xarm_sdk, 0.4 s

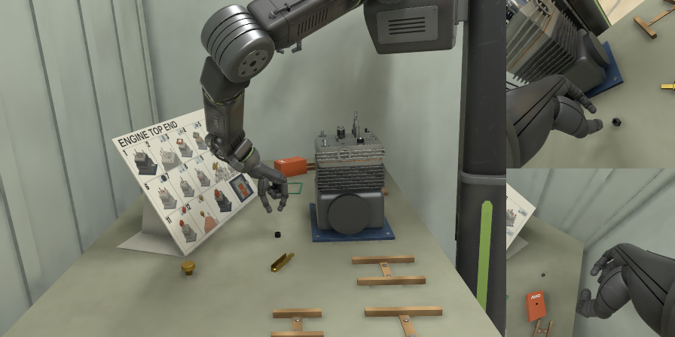R 453 -268 1136, 0 0 -100, 100 0 0, 14, tips 14 20 91, 14 57 92, 5 37 62, -8 34 56, -18 32 50. L 328 196 811, -1 1 -100, 79 61 0, 5, tips 12 -27 104, 13 -51 105, 5 -37 62, -9 -33 56, -18 -32 51. Base. Camera -67 1077 1184, 43 -86 -27, -90 -43 -8
right.set_servo_cartesian([453.0, -267.8, 1136.3, -180.0, -0.1, 90.1])
right.set_gripper_position(148)
right.move_thumb(14.0, 20.4, 90.8)
right.move_index(14.3, 57.5, 91.8)
right.move_middle(5.5, 36.6, 61.9)
right.move_ring(-8.5, 33.7, 55.6)
right.move_little(-18.2, 32.5, 50.2)
left.set_servo_cartesian([328.3, 196.4, 810.7, -179.9, -0.5, 127.7])
left.set_gripper_position(48)
left.move_thumb(12.2, -26.9, 104.5)
left.move_index(13.0, -51.4, 105.1)
left.move_middle(5.2, -36.6, 62.1)
left.move_ring(-8.7, -33.4, 55.8)
left.move_little(-17.6, -32.4, 50.5)
base.move(0.0, 0.0, 0.0)

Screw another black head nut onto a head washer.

right.set_servo_cartesian([449.5, -264.5, 1138.6, -180.3, 0.0, 90.1])
right.set_gripper_position(153)
right.move_thumb(13.7, 20.2, 90.9)
right.move_middle(5.5, 36.7, 61.5)
right.move_little(-18.0, 32.6, 49.9)
left.set_servo_cartesian([325.6, 198.8, 811.3, -180.0, -0.2, 127.7])
left.set_gripper_position(46)
left.move_thumb(12.2, -26.9, 104.2)
left.move_index(13.4, -51.5, 105.5)
left.move_middle(5.1, -36.6, 61.9)
left.move_ring(-8.7, -33.4, 55.7)
left.move_little(-17.8, -32.9, 50.1)
base.move(-0.9, 1.7, -0.1)
